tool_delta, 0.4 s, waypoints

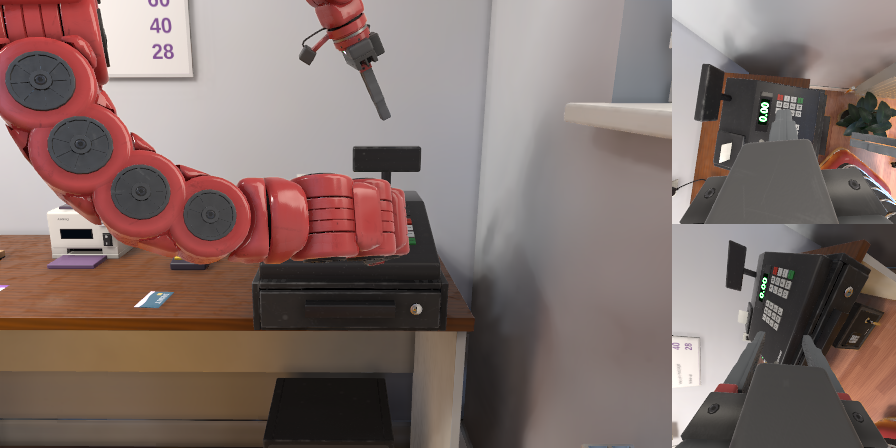R 49 240 807, -1 36 93, 20 92 -35, 55. L 87 48 974, 42 87 26, 22 18 -96, 0. Camera 425, 0 26 97, 100 0 0

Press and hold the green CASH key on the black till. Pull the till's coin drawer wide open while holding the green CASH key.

R466479504539527527500 L527535559498522530501
